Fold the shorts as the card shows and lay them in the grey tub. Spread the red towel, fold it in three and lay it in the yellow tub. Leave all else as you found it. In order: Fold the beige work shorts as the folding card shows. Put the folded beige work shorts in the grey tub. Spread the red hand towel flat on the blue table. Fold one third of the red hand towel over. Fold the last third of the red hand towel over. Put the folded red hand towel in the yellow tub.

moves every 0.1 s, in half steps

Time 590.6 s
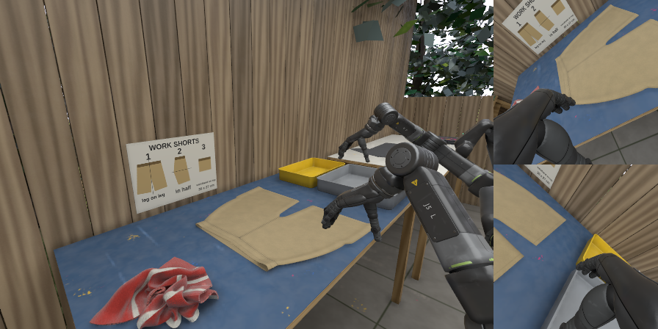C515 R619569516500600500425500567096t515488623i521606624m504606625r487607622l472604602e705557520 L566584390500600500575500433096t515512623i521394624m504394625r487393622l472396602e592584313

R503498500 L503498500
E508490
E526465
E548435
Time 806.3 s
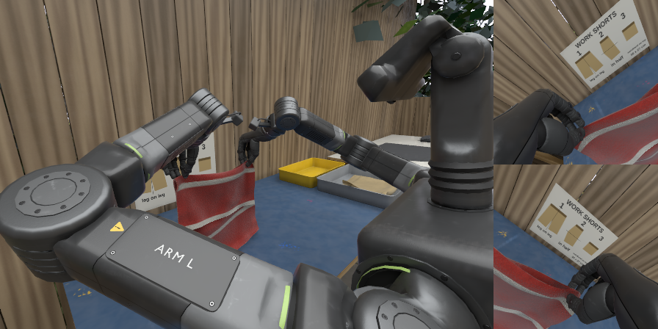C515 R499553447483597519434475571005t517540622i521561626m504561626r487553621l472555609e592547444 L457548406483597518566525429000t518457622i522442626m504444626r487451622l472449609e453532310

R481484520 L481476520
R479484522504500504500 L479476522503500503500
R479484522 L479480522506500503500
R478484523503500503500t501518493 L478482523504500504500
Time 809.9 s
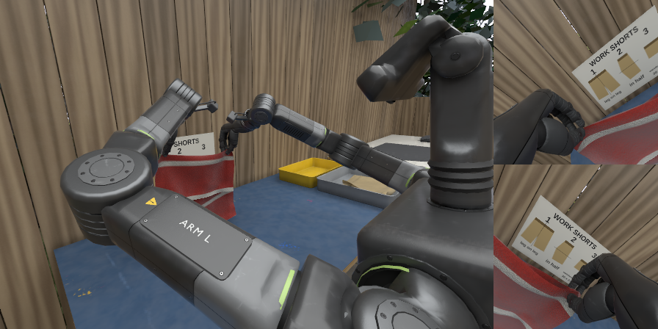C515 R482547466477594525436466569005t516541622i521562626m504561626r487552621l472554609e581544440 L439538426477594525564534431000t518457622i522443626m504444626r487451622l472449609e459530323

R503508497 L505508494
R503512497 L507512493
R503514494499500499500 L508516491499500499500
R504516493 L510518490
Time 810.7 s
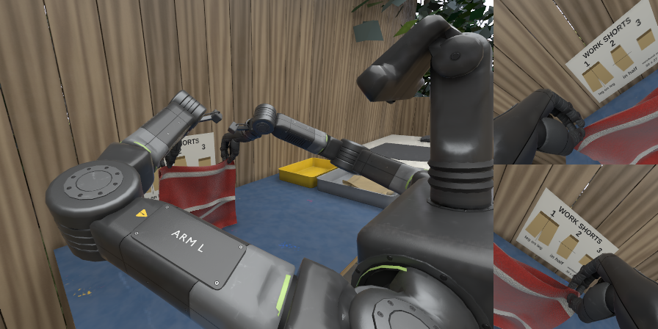C515 R483556464478595524436467569005t516541622i521562626m504561626r487552621l472554609e583549441 L443547422479595523564531430000t518457622i522443626m504444626r487451622l472449609e456533320

R509528487499500499500 L519526480
R511530485497500497500e511510505 L523530475497500497500
R512530484 L525528474
R515528484499502499500 L526526472497500497500
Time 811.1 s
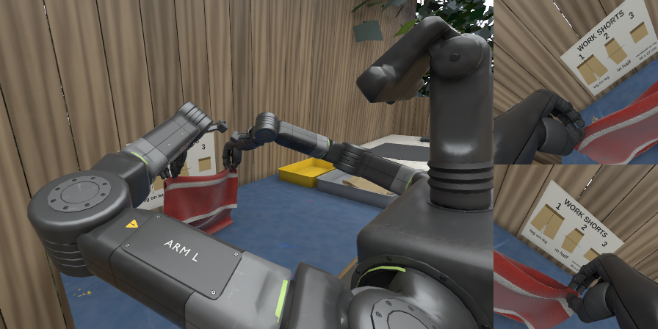C515 R485563461479595522435469570005t516541622i521562626m504561626r487552621l472554609e586552443 L447554418481596521565529430000t518457622i522443626m504444626r487451622l472449609e454536316

R518526481497500497500 L527524471
R521526478497500497500 L530526468497500497500
R522524477497500497500 L530526468497500497500
R522524474 L529526469497500497500e494506483
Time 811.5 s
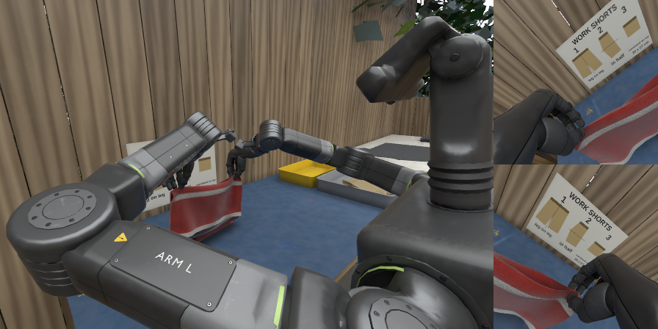C515 R489569457481596521435472571005t516541622i521562626m504561626r487552621l472554609e589555444 L453560411482596519565526429000t518457622i522443626m504444626r487451622l472449609e452538312

R522524474497500497500 L527526471497500497500e494506483
R525524474497500497500 L527526471497500497500e495506487
R525526474497500497500 L527528471497500497500
R525522474497500497500 L526528472497500497500
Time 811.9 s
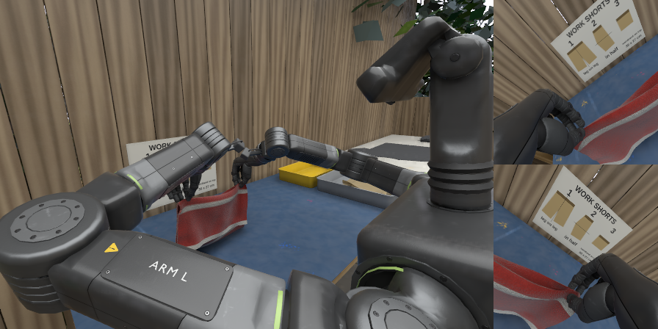C515 R494575452482597519435474571005t516541622i521562626m504561626r487552621l472554609e592558445 L459566405484597518566524429000t518457622i522443626m504444626r487451622l472449609e450540308

R525522474 L526530472497500497500
R523524475497500497500 L525530474497500497500
R523526475t502519492 L523530475497500497500
R522526477497500497500 L522532477497500497500
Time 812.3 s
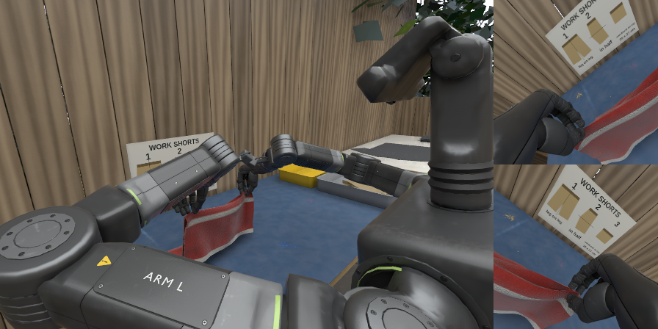C515 R498580447484597517434476572005t516541622i521561626m504561626r487552621l472554609e596561445 L464572400486598516566522428000t518457622i522443626m504444626r487451622l472449609e449543305

R521526478497500497500 L523534475497500497500
R519526480496500496500 L523534475497500497500
R519526480m501489496e511506500 L522534477497500497500e496508493
R519528480498500496500 L522536477497500497500
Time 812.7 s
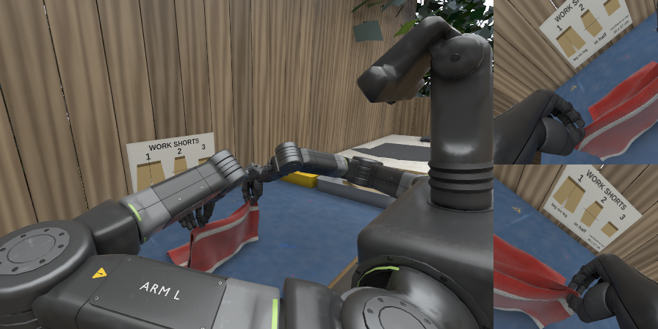C515 R503586442486598515434480572005t516541622i521561626m504561626r487552621l472554609e598563445 L468580395487598514567519428000t518457622i522443626m504444626r487451622l472449609e448546303

R519530480497500497500 L523534478497500497500
R519532480496500496500r500499500l500499500 L522536477496500496500
R518528481 L521536478
R518528481497500497500 L521536478497500497500
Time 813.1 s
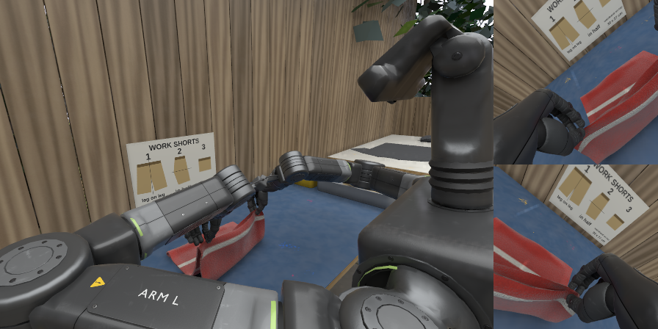C515 R507593438489599513434483573005t516540623i521561626m504560627r487551622l472554609e600566445 L473589390490599512567515428000t518457622i522443626m504444626r487451622l472449609e448549302

R519530480497500497500 L522536477
R519530480497500497500 L521534478497500497500
R518530481497500497500 L521536478497500497500
R518530481496500496500 L521536478496500499500e499512499
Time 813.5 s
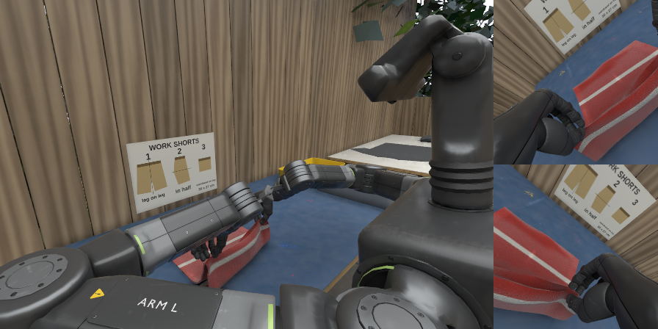C515 R511600434490599510433486573005t516540623i521561626m504560627r487551621l472553609e603570445 L478597385492599510568513427000t518457622i522443626m504444626r487451622l472449609e447553302

R518530481 L521536478497500497500e500512500
R518528481497500497500 L519534480497500497500
R516528482497500497500 L518534481
R515524484497500497500e508504500 L516530482499500499500
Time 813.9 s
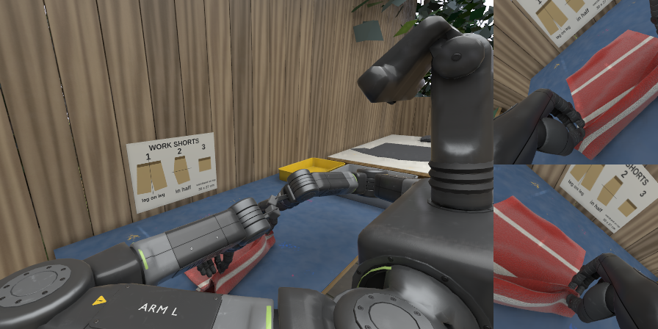C515 R514607430493599508433489573005t516540623i521561626m504560627r487551621l472553609e604573445 L481605381493599508568510427000t518457622i522443626m504444626r487451622l472449609e447557301

R515524484 L516528482497500497500
R512518487499500499500 L514524485
R511518488497500497500 L512524487499502499500
R510514490 L510518490
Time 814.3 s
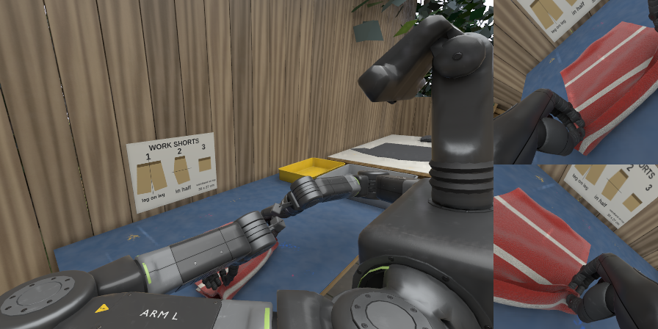C515 R517611427494600507433491573005t516540623i521561626m504560627r487551621l472553609e606574444 L484611378494600506568508427000t518457622i522443626m504445626r487451622l472449609e447560301

R510514490499500499500 L508516491499500499500
R507510493 L508512491
R505508494 L507510493t502486493
R504504496 L504506496l500501500
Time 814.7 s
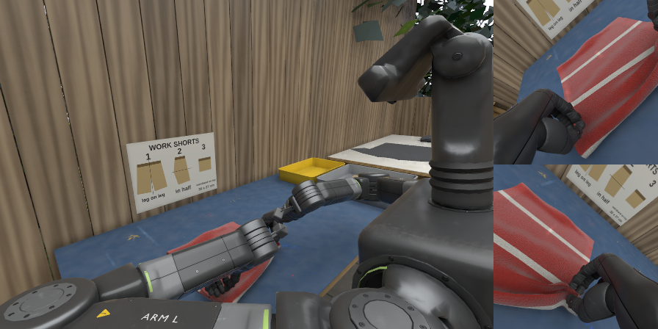C515 R518615426495600506433492574005t516540623i521561626m504560627r487551621l472553609e606576444 L486614377495600506568507427000t516451620i522446625m504449623r487451622l472449609e447562301

L503502497
Lr500498500l500498500
hold
Rt501514494i500488496m500495497r500504501l499504501 Lt501493497i498508496m500498500r500494501l499494501
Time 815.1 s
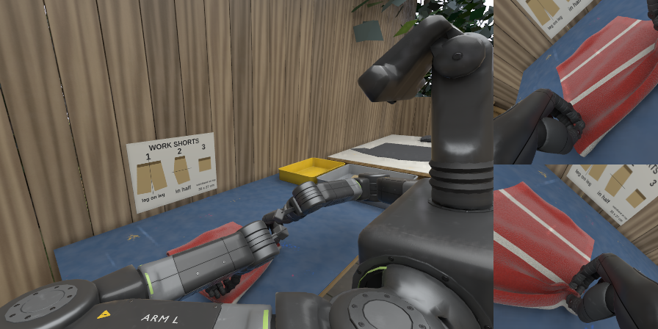C515 R518615425495600506433492574005t516540623i521561626m504560627r487551621l472553609e607576444 L486615376495600506568507427000t516451620i522446625m504449623r487449621l472448609e447563301

Rt500495500i500503499m500507499r499516502l498514502 Lt500513502i500492500m500487502r500488501l498485502
Rt499477502i500517500m500519499r500527501l499524501 Lt499533504i501479501m500476503r500477501l500475501
Rt499473501i499520499m500516499l501525499 Lt499535504i500479501m500475502r500475500l501475499
Rt499476500i500518499m500515499r501512499 Lt499526501i499480500m500483500r501483499
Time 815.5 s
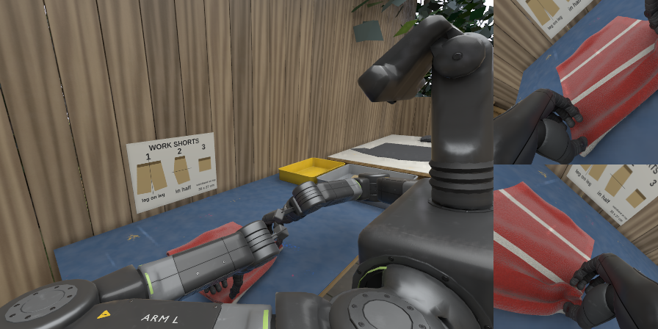C515 R518615425495600506433492574037t515522624i521574626m504575626r487575623l471576611e607576444 L486615376495600506568507427034t515477624i523428626m504428626r487428623l471424611e447563301

Rt499489500i500507500m500507500r500507499l502508498 Lm500491499r500490499l501492499
Rt500497500i500502500r500504499 Lt500503500i499495500r500496499
Ri500499500 Li500499500m500498500
hold
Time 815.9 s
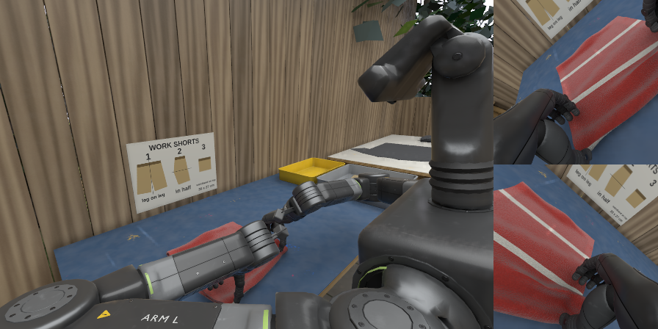C515 R518615425495600506433492574055t515512624i521581625m504582626r487581622l473583609e607576444 L486615376495600506568507427054t515488624i521418626m504419625r487418621l472416610e447563301

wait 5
R501496499 L501496499
R501492499 L500492500
R501486499 L500486500
R501480499 L499480501
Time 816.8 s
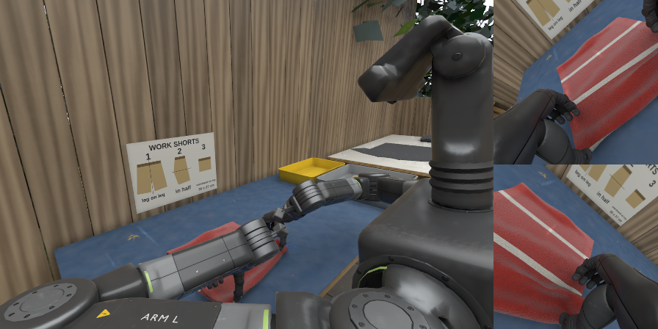C515 R519614425495600506433493574054t515512624i521581625m504582626r487582622l473583609e606576444 L486614377495600506568507427054t515488625i521419626m504419625r487418621l472416610e447562301

R500474500 L499472501499500499500
R500470500499500499500 L497468503
R500466500 L496464504
R500462500 L495464506
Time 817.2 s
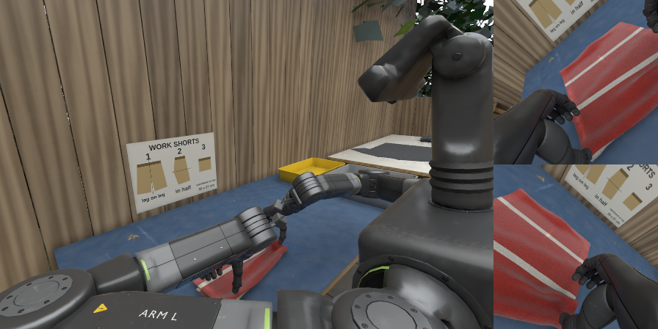C515 R518608426495600505433493574054t515512624i521581625m504582626r487582622l473583609e605573445 L485607377496600505568506427054t515488625i521419626m504419625r487418621l472416610e447559301

R500462500499498499500 L492468509499500499500
R499468501 L490478510
R497478503 L486486515
R495490506 L484492518
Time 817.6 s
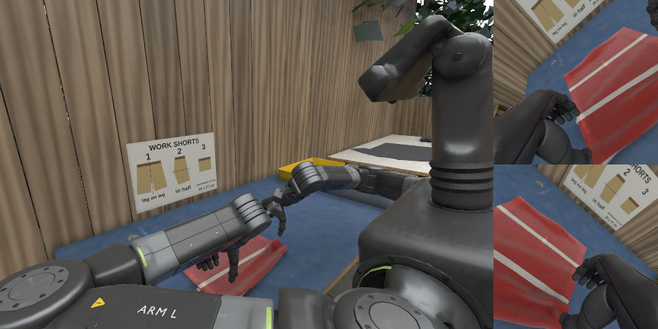C515 R518602426496600504432494573054t515512624i521581625m504582626r487582622l473583609e604570445 L483603380497600504568505427054t515488625i521419626m504419625r487418621l472416610e447556301

R492496512499500499500 L479494522499500499500e502492504
R488498516 L477496525e500492503
R482498522 L474496528
R477498525 L471496531
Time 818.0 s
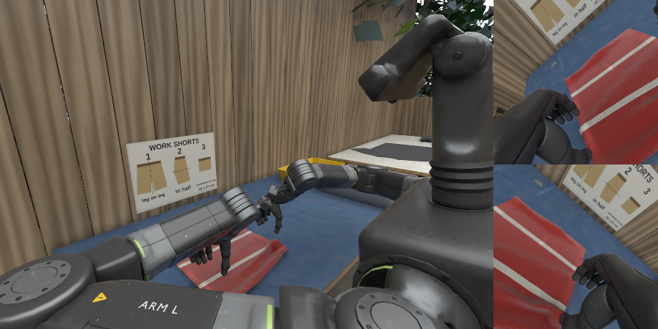C515 R515602430497600503432496573054t515512624i521581625m504582626r487582622l473583609e603570445 L478602385497600503568504427054t515488625i521419626m504419625r487418621l472416610e447555302

R474496528 L469496534
R473498532500500500500e486492500 L466496536500500500500
R470498535 L466496536
R467498538 L464496538500500500500
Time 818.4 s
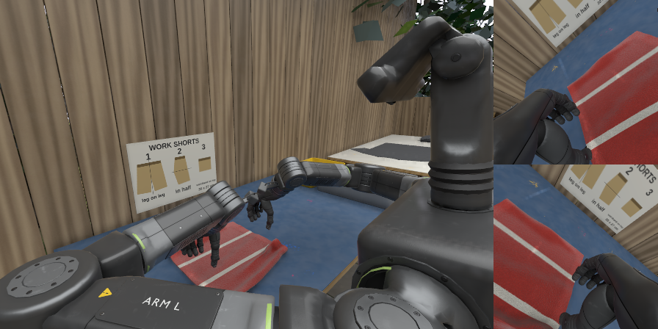C515 R509602437497600503432496573054t515512624i521581625m504582626r487582622l473583609e600569445 L470602393498600503568503427054t515488625i521419626m504419625r487418621l472416610e448556305

R467496538500500500500 L464496538e505494518
R467496538 L463498539
R464496538500500500500 L463496539
R466498539 L463498539500500500500
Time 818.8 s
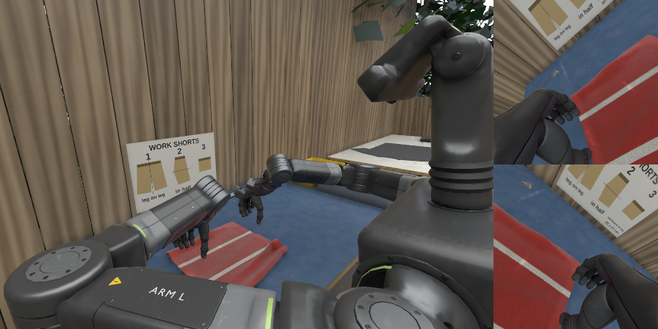C515 R501601445498600502432497573054t515512624i521581625m504582626r487582622l473583609e596568444 L462602402498600502568503426054t515488625i521419626m504419625r487418621l472416610e449555309

R467498538 L464496538
R469498536500502500500 L466498536
R473498532 L469498534500500500500
R475498529500500500500 L470498532
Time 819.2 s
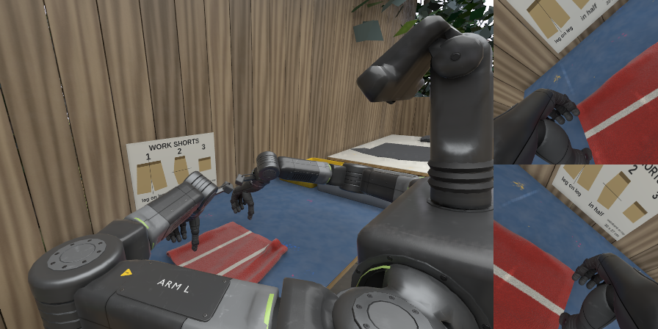C515 R494602454499600502432498574054t515512624i521581625m504582626r487582622l473583609e590568443 L454602411498600501568502426054t515488625i521419626m504419625r487418621l472416610e450556315

R477502528 L473500529e508496524
R477506525e479496494 L473504529
R478514523 L474510528
R479518522 L477518525
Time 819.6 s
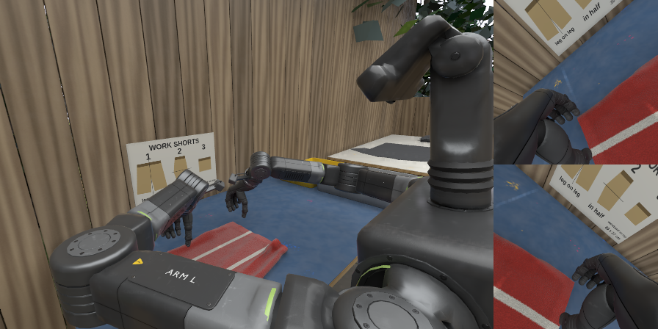C515 R489603460499600502432498573054t515512624i521581625m504582626r487582622l473583609e585567442 L448603417498600501568502426054t515488625i521419626m504419625r487418621l472416610e452556320

R482524519 L479524522
R485524519 L479524519
R488522516 L484522518
R491518513 L486520515
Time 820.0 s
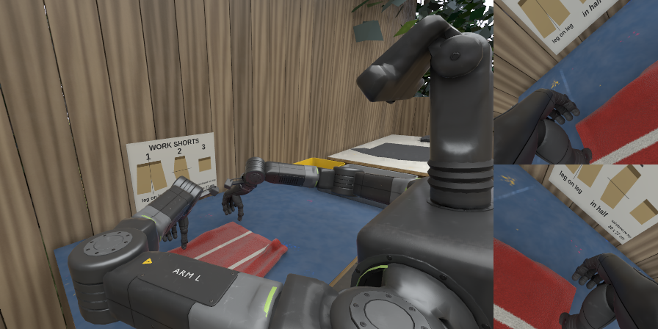C515 R485609464499600501432498573054t515512624i521581625m504582626r487582622l473583609e582570440 L444609422499600501568502426054t515488625i521419626m504419625r487418621l472416610e454559323

R490514510 L489516512
R492512509 L492514509
R495508506 L495510506
R497506503 L496506504
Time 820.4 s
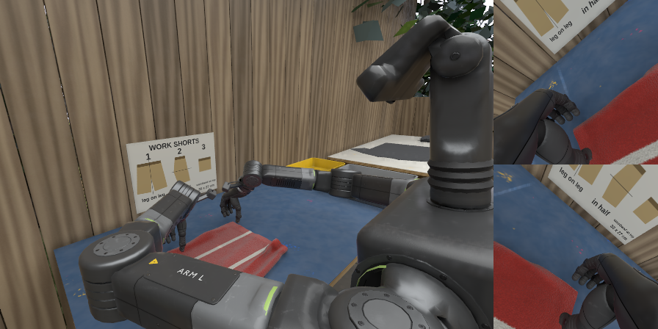C515 R483612466499600502432498573054t515512624i521581625m504582626r487582622l473583609e580571439 L441612425498600502568502426054t515488625i521419626m504419625r487418621l472416610e455561326

R500502500
hold
hold
R501506499 L501506496
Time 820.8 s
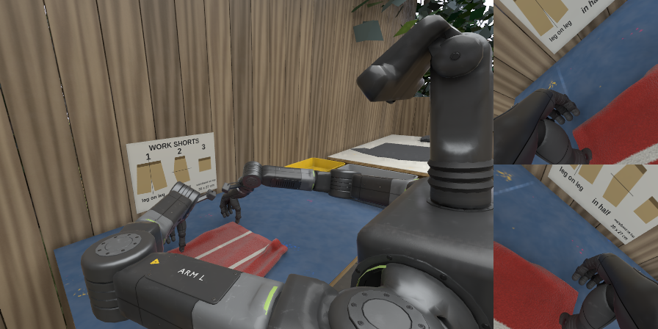C515 R483613467499600502432498573054t515512624i521581625m504582626r487582622l473583609e580571439 L441613425498600502568502426054t515488625i521419626m504419625r487418621l472416610e455561326

R501516499 L501516496
R501522499 L503522497
R501520499499500501500 L503520497500498500500
R503518497 L503518497
